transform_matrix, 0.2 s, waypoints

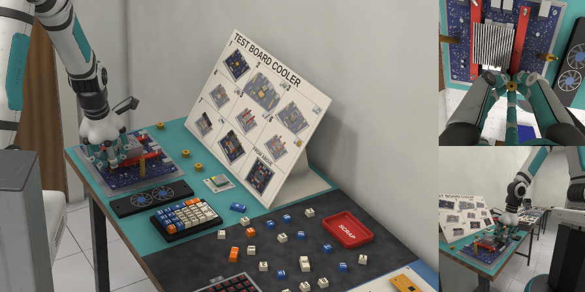R 507 -135 54, 15 -13 -98, -96 20 -18, 19, tips 0 -19 148, 17 -7 148, 11 13 147, -10 13 146, -17 -5 147. Base. Camera -953 -409 1085, 83 1 -56, 3 -100 4
matrix: -0.221 -0.963 0.153 0.507 -0.971 0.201 -0.132 -0.135 0.097 -0.178 -0.979 0.054; gripper: 0.019; thumb: 0.000 -0.019 0.148; index: 0.017 -0.007 0.148; middle: 0.011 0.013 0.147; ring: -0.010 0.013 0.146; little: -0.017 -0.005 0.147
base: 0.000 0.000 0.000

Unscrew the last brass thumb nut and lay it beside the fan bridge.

matrix: -0.707 -0.690 0.155 0.508 -0.708 0.693 -0.136 -0.136 -0.014 -0.206 -0.978 0.058; gripper: 0.030; thumb: 0.000 -0.022 0.146; index: 0.022 -0.008 0.147; middle: 0.014 0.018 0.146; ring: -0.014 0.019 0.146; little: -0.022 -0.007 0.146
base: 0.000 -0.001 0.000
